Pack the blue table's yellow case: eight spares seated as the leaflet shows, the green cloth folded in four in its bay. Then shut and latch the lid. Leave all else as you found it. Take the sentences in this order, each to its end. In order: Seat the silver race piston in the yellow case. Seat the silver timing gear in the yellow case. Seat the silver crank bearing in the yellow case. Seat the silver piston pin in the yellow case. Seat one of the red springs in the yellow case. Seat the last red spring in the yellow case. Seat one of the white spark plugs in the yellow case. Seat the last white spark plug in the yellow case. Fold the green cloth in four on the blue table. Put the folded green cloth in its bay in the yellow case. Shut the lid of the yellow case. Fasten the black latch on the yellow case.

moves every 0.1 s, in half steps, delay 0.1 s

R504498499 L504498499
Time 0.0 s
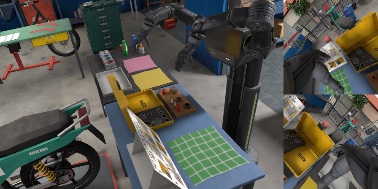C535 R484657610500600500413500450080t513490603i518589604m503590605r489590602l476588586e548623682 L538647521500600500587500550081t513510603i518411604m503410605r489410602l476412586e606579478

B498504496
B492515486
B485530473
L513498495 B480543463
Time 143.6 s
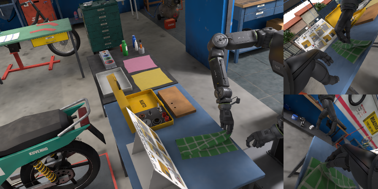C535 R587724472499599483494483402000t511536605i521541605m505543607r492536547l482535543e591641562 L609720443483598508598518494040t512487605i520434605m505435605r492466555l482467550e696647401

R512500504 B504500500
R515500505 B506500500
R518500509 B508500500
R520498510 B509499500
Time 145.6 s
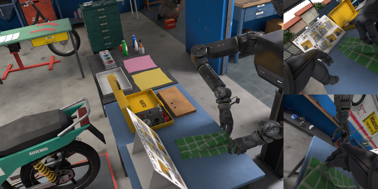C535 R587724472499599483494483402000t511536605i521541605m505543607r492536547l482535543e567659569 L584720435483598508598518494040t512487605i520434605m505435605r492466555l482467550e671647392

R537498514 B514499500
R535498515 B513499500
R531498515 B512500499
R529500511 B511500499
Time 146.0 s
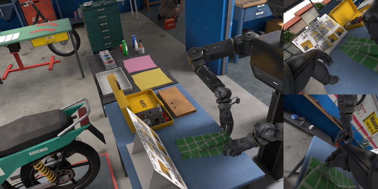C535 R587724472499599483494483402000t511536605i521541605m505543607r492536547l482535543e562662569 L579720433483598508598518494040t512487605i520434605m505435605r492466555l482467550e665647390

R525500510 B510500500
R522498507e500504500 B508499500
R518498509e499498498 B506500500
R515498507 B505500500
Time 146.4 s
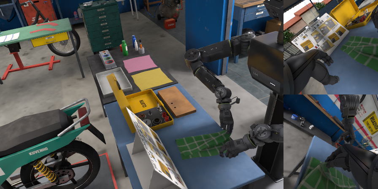C535 R587724472499599483494483402000t511536605i521541605m505543607r492536547l482535543e558664568 L575720432483598508598518494040t512487605i520434605m505435605r492466555l482467550e661647389

R513498506
hold
hold
hold
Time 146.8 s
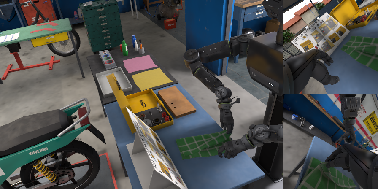C535 R588724472499599483494483402000t511536605i521541605m505543607r492536547l482535543e557664568 L573720431483598508598517494040t512487605i520434605m505435605r492466555l482467550e660648389

hold
hold
L490502508499506498500t500499500i500501500m500501500
L480504516497512499500
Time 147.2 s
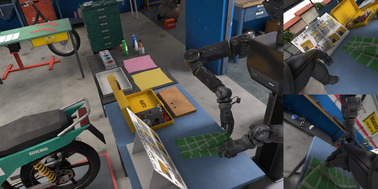C535 R588724472499599483494483402000t511536605i521541605m505543607r492536547l482535543e557664568 L574720431483598508598518494040t512487605i520434605m505435605r492466555l482467550e660648389

L461510529494524496500
L444516541492534494500e410488521
L431522550491542493500e390476531
L424524555490546491500e377470543
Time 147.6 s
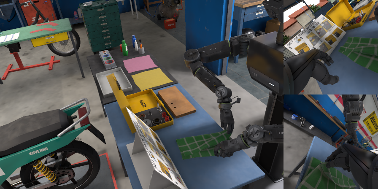C535 R588724472499599483494483402000t511536605i521541605m505543607r492536547l482535543e557664568 L569722434486599508597515483039t512486605i520435605m505435605r492466555l482467550e652646390

L423524557490548491500e361458564
L425522558492546490500e354442586
L436516548494538494500e376442586
L447508536493528498500e413468567
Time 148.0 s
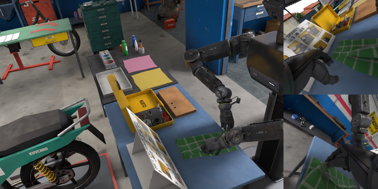C535 R588724472499599483494483402000t511536605i521541605m505543607r492536547l482535543e557664568 L557727443494600506590508457039t512486605i520435605m505435605r492466555l482467550e631640399

L459506527494522500500e463524526
L468506522496520499500
L469508521497520497500
L459512527494526496500
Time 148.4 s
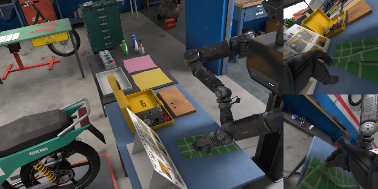C535 R588724473499599483494483402000t511536605i521541605m505543607r492536547l482535543e557664568 L548728448496600503583505444039t512486605i520435605m505435605r492466555l482467550e621639406

L443518542492536494500
L431522552491544493500
L430522554493546492500
L444522545494538494500
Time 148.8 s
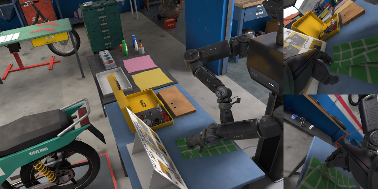C535 R588724472499599483494483402000t511536605i521541605m505543607r492536547l482535543e557664568 L540731453500600499572500431039t512486605i520435605m505435605r492466555l482467550e616652410

L463522532496528495500
L478530521497516499500
L488538513
L494544506
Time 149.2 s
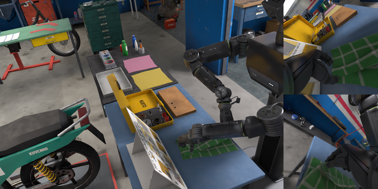C535 R588724473499599483494483402000t511536605i521541605m505543607r492536547l482535543e557664568 L532735459504600496558495419039t512486605i520435605m505435605r492466555l482467550e608662421

L499544503
L503532501
hold
hold
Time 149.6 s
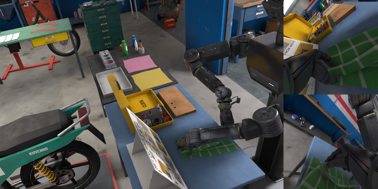C535 R588724473499599483494483402000t511536605i521541605m505543607r492536547l482535543e557664568 L531742460503600496557495418039t512486605i520435605m505435605r492466555l482467550e607667425

hold
L504500499t500497500i500502500m500502500
L503500497t500494500i500505500m500505500
L502500495
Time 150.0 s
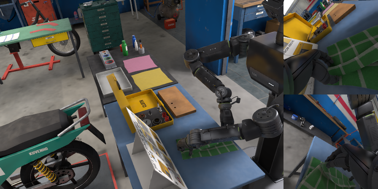C535 R588724473499599483494483402000t511536605i521541605m505543607r492536547l482535543e557664568 L531742460503600496557495418037t512485605i520436605m505436605r492466555l482467550e607668425

L502500495t500495500i500505500m500505500
L502500495t500495499i500505500m500505500
L502500495t500495499m500505500
L502500493t500495500i500505500m500504500
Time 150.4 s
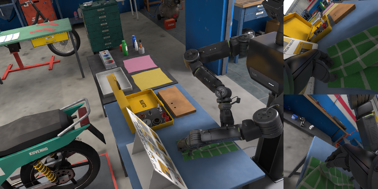C535 R588724473499599483494483402000t511536605i521541605m505543607r492536547l482535543e557664568 L531743459503600496557495418024t513479604i520442605m505443605r492466555l482467550e607668425

L502500493i500505500m500504500
L502498493t500497500m500504500
L504496494t500495500i500505500m500504500e496494501
L504494494t500495500i500505500m500504500
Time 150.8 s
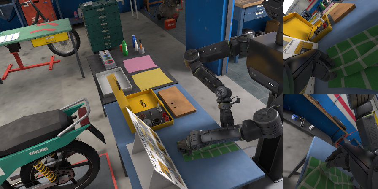C535 R588724473499599483494483402000t511536605i521541605m505543607r492536547l482535543e557664568 L531743458503600496557495418015t513475605i520447605m505448605r492466555l482467550e607668425

L502492495i500505500m500504500
L502492495t500495500i500505500m500504500
L502492495t500495500i500505500m500505500
Lt500495500i500505500m500505500
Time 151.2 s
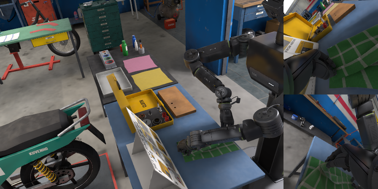C535 R588724473499599483494483402000t511536605i521541605m505543607r492536547l482535543e557664568 L531742457503600496557495418004t513469605i520453605m505453605r492466555l482467550e607667424

Lt500495500i500506500m500505500
Lt500495500i500506499m500505500
Lt500495500i500504499m500501500
Lt500495498i499502499m500502499
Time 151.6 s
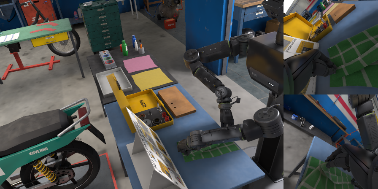C535 R588724473499599483494483402000t511536605i521541605m505543607r492536547l482535543e557664568 L531741456503600496557495418000t513466605i521459605m506458606r492466555l482467550e607666424

Lt500497499i499499500m500501500
Lt500498499
Lt500497499i500499500m499502499
hold
Lm500501499
Li500499500
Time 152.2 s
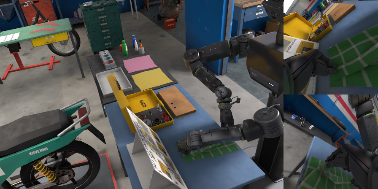C535 R588724473499599483494483402000t511536605i521541605m505543607r492536547l482535543e557664568 L531741456503600496557495418000t512466605i519460605m506458605r492466555l482467550e607666424

Lt501496499
L504498499
hold
hold
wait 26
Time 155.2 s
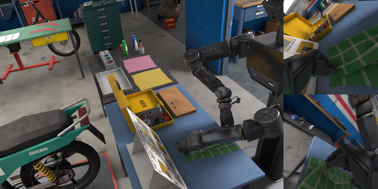C535 R588724473499599483494483402000t511536605i521541605m505543607r492536547l482535543e557664568 L531741456503600496557495418000t512466605i520459605m506458606r492466555l482467550e608666424

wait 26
R504502499502498499500 L503484501
R506506494504498501500 L504470501
R509512490509494501500 L509456497500498500500
R512518485511492500500 L515452495501496502500
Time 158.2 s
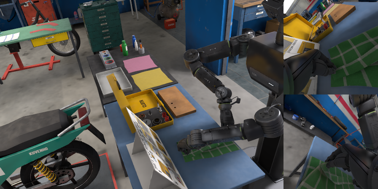C535 R588725472499599484495484401000t511536605i521541605m505543607r492536547l482535543e557663567 L531739456503600496557495418000t512465605i520459605m506457606r492466555l482467550e608665423

R515524482515490499500 L526456489503492501500
R517530481517488500500 L531462487505490502500
R519532481517488500500 L539466484506488504500
R519534481517486500500 L543470485506488504500e535464454
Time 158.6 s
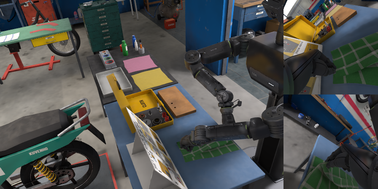C535 R590729470500600492501492400000t511536605i521541605m505543607r492536547l482535543e557662560 L535732455502600497561497421000t512465605i520459605m506457606r492466555l482467550e611660417

R517532483515488501500 L544476487503486503500e534466458
R516530486515490501500 L545482488503486501500e530466466
R515526488513492502500 L546488492502486499500
R514524491511494500500 L547488494502486499500
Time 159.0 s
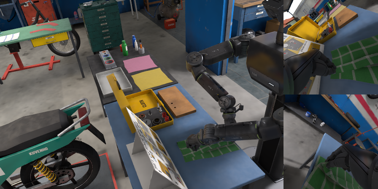C535 R593734467500600501507501400000t511536605i521541605m505543607r492536547l482535543e557660551 L541729452500600500567500426000t512465605i520459605m506457606r492466555l482467550e617654409

R514526491509494501500 L549492495500486500500
R514526491509496501500e508512469 L549492495500486500500
R514524493509496501500e510518473 L547494496500488500500
R513520493509496501500e509524482 L541496496500490500500
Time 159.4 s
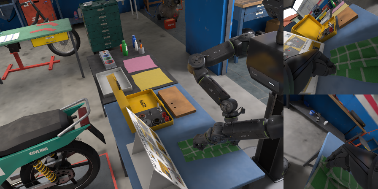C535 R595739465499600507510507401000t511536605i521541605m505543607r492536547l482535543e559660545 L549727451500600500573500431000t512465605i520459605m506457606r492466555l482467550e622648405

R509512497e506514487 L529496498500492500500
Re504512494
hold
hold
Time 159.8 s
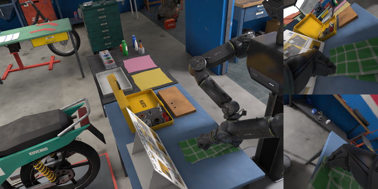C535 R596741464499599510512510401000t511536605i521541605m505543607r492536547l482535543e560663542 L553727450499600500575501434000t512465605i520459605m506457606r492466555l482467550e625644403

hold
hold
hold
hold
L501498504
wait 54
L499500503
L488506502503502503500t500499499i500498500m500499500
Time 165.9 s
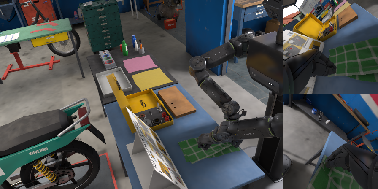C535 R596741464499599510512510401000t511536605i521541605m505543607r492536547l482535543e560663542 L553727450500600500575500434000t512465605i520459605m506457606r492466555l482467550e625644403

L472514499507502508500t500506500i501491501m500493500
L446528498514504516500t500512500i502485501m500486500
L423538493521504524500t501514500i501487500m500485500
L417544493525504527500i500488499
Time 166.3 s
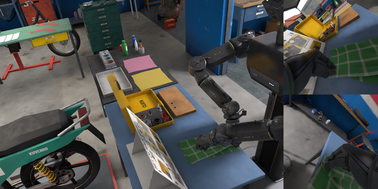C535 R596741465499599510512510401000t511536605i521541605m505543607r492536547l482535543e560663542 L548730450495600505574507433010t512472605i520450607m506449605r492466555l482467550e624654403

L425544491524504525500t500505499i499493499
L446544492517502519500
L466544495
L482544498
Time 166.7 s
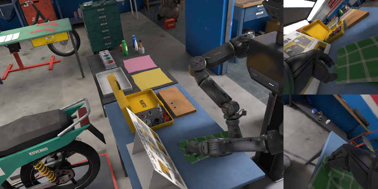C535 R596741464499599510512510401000t511536605i521541605m505543607r492536547l482535543e560663543 L536736449484597516571523433026t513479605i520442606m506441606r492466555l482467550e624670407

L492540501
R501494497498498501500 L492528501
R501488491496498499500 L489514498
R504484486496496499500 L486508496
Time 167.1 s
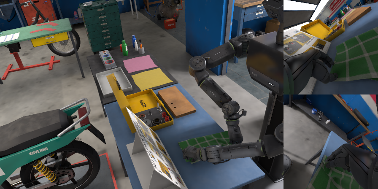C535 R596741464499599510512510401000t511536605i521541605m505543607r492536547l482535543e560663542 L533742449482597518570526434024t513478604i520441606m506441606r492466555l482467550e623677411

R502488482 L482506496t499504501
R504496482502496499500 L482506496
R504504482506498500500 L483506495t498507502
R505508483509498501500 L488506496
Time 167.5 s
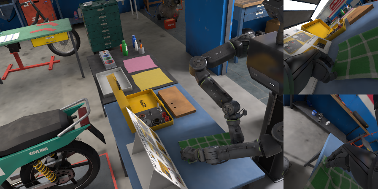C535 R596739462499600509514509401000t511536605i521541605m505543607r492536547l482535543e560662541 L531742448482597518571525434022t514476603i520441606m506441606r492466555l482467550e621678414

R505510485509498501500 L490504497t497508502
L493492498t496509502
L496478501
L505456513t494509501e503466478
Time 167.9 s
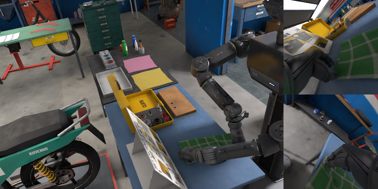C535 R597740459498599513515513402000t511536605i521541605m505543607r492536547l482535543e562662536 L529742447482597518571525434024t515478605i520441606m506441606r492466555l482467550e620678416

L513438525e508452468
L518434532t500498499e508448468
L519446529501500502500t502495499e504456475
L511466519e502476489
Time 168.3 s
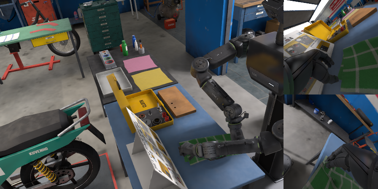C535 R597740459498599514515514402000t511536605i521541605m505543607r492536547l482535543e562661536 L530734450482597517571525434032t510485605i520441606m506441606r492466555l482467550e621672411

hold
L502494506
hold
hold
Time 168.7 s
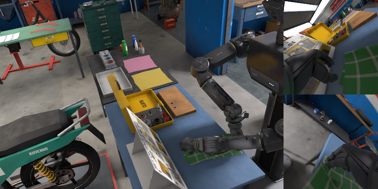C535 R597740459498599513515514402000t511536605i521541605m505543607r492536547l482535543e562661536 L531730452481597518570526434027t512481605i520441606m506441606r492466555l482467550e621668409

hold
Rt504520492i497493497m499491494
Rt502507497i499501499m500499497r500500501l500500501
Rt502492500i501511501m501508499r500499504l500499504
Rt502486499i500512500m501511499r500498505l501498504
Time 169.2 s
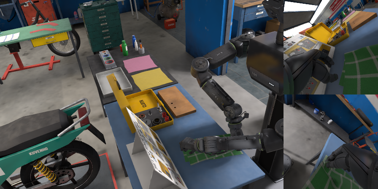C535 R597740459498599513515514402000t511537605i520543605m504545606r492536547l481535543e562661536 L531731452481597518570526434027t512481605i520441606m506441606r492466555l482467550e621668409

Rt501484499i499512499m501511499l500499503
Rt500490499i499507499m500507500l500499502
Rt500496500i500502500m500502500r500500502
Rl500500501
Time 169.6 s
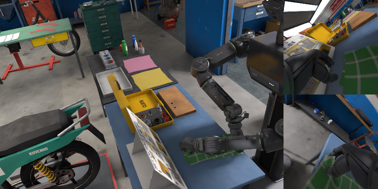C535 R597740459498599513515514402020t513523604i520556605m506556605r492534552l481534547e562661536 L531731452481597518570526434027t512481605i520441606m506441606r492466555l482467550e621668409

R506498498t500495500i500505500m500504500r500500502l501500501
R515496488496500499500t500495500i500505500m500505500r500500502l501500501
R523490481491500499500t500495500i500505500m500505500l500500501
R530484477487500498500t500493500i500507500m500507500l500500501
R531474479485504499500r500499501l500500501
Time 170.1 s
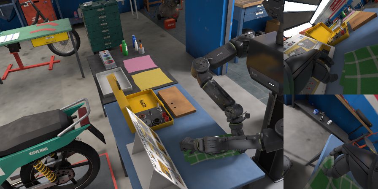C535 R599740457499599512515512402029t513518604i520560605m505560605r492534555l482533549e562662535 L531731452481597518570526434027t512481605i520441606m506441606r492466555l482467550e621668409

R527462486483510500500
R521452495480516498500e495512521
R518444502478520499500e491510529
R512446511480522498500
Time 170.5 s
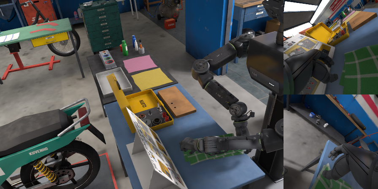C535 R603735454499600503511503401040t513513604i520566605m505566605r492533556l482533550e563665536 L531731452481596518570526434027t512481605i520441606m506441606r492466555l482467550e621668409

R509452518482524498500
R501464527486528496500
R498474537490530495500
R495482544492532494500
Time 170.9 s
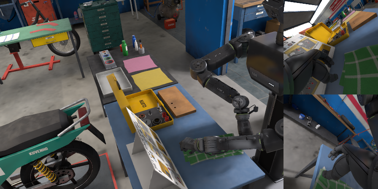C535 R604727456500600493498493400040t513513604i520566605m505566605r492533556l482533550e561667541 L531730452481597518570526434027t512481605i520441606m506441606r492466555l482467550e621668409

R495488551492532494500
R493490551492532496500
R493488551492532496500
R495490546494530496500
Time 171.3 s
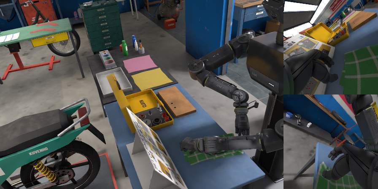C535 R603724463501599488480488403040t513513604i520566605m505566605r492533556l482533550e561673550 L531730452481597518570526434027t512481605i520441606m506441606r492466555l482467550e621668409

R496492537497524497500
R497494527497516499500e501506521
Re499498509
hold
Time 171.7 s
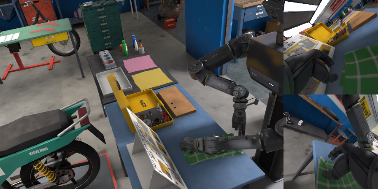C535 R602723469501599485466486407040t513513604i520566605m505566605r492533556l482533550e561676556 L531730452481597518570526434027t512481605i520441606m506441606r492466555l482467550e621668409

hold
hold
R498500505499506498500 L505500509496498495500
R491500512499512498500 L508504516493496492500
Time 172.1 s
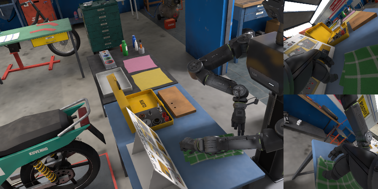C535 R602723470501599485464486408040t513513604i520566605m505566605r492533556l482533550e561676556 L531731452481597518570526434027t512481605i520441606m506441606r492466555l482467550e621668409

R485500518497520499500 L515510531486494484500
R480498522498524501500 L519516542481490477500
R476498523496526501500 L524520551477488472500
R475500526496528501500 L527522552475486471500
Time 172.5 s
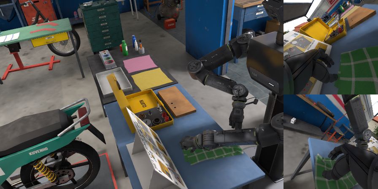C535 R599723472500599484455485412040t513513604i520566605m505566605r492533556l482533550e562677558 L533733457490599510575515435027t512481605i520441606m506441606r492466555l482467550e617663411

R475500526496528501500 L525520546475486471500
R477500525498528501500e502506516 L522520537477488476500
R476500523498528501500e490478501 L515526524483492483500e468486541
R478498523498528501500e471422472 L512534515e484520521
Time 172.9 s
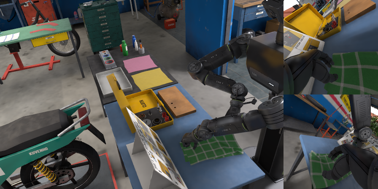C535 R595723476497598482442484420040t513513604i520566605m505566605r492533556l482533550e563680562 L537737463504600497580495440027t512481605i520441606m506441606r492466555l482467550e608651419

R483498519498524501500e463388449 L507538508e497542510
R483498517498520501500e467378442 L505536502e502546506
R487500511500514500500e480410456 L500526494
L495512485
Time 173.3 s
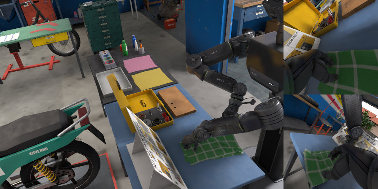C535 R592723479495598481432482429040t513513604i520566605m505566605r492533556l482533550e558667556 L538742465507600495580491441027t512481605i520442606m506441605r492466555l482467550e606654422

L493508475
L491508469
L492508465m499499501
L494508464
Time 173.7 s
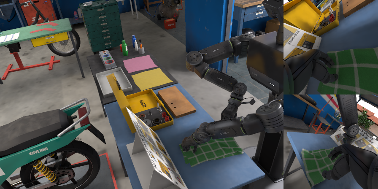C535 R591723480494598481430483431040t513513604i520566605m505566605r492533556l482533550e557660553 L536743461507600495580492441026t512481605i520443605m506442605r492466555l482467550e607658421

L497508463i501498500
L502508463i501497500m500498501
L502508463m500497501
L503504467t500502500i500494501m500494501
